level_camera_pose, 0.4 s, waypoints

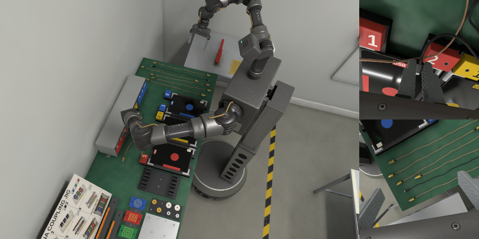R 172 1111 1247, -17 94 -30, -87 0 50, 110. L -142 1385 653, 32 95 -5, 14 1 99, 11. Base. Camera 1475, 4 86 51, 100 -5 0
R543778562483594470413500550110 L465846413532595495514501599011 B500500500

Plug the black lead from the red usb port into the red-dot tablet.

L468858406533594492526499597000
